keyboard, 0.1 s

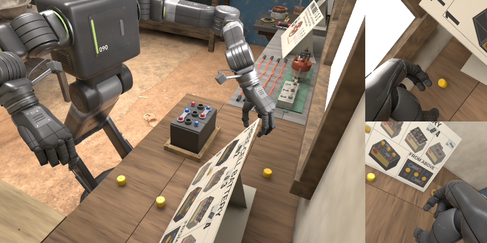R -259 434 422, 0 100 0, 81 0 -58, 20, tips 15 22 124, 15 72 126, 6 44 74, -10 41 66, -21 39 59. L 231 514 648, 0 100 1, -67 -1 74, 39, tips 15 -19 124, 24 -73 125, 6 -73 125, -10 -41 66, -21 -39 59. Base. Camera 671, 1 61 80, 100 -2 0

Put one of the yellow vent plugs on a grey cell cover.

R> x1 L> d7 f7 s6 e1
